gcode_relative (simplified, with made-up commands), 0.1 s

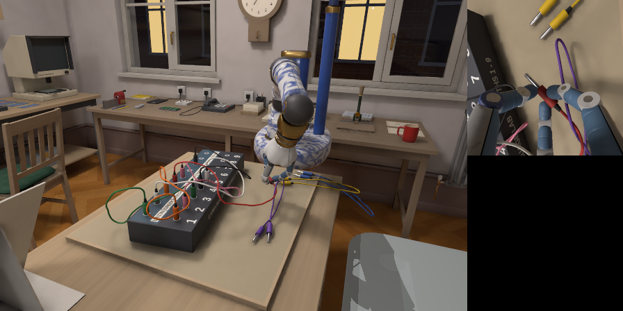R 587 66 88, -31 -29 -90, 67 61 -43, 16, tips 0 -20 146, 13 4 146, -13 8 147. Base. Camera 1405 236 478, -88 -31 -36, -33 94 1

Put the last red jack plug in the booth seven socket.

G91 G1 X-1.1 Y-4.3 Z20.2 A1.7 B-2.3 C-0.1 S0.8
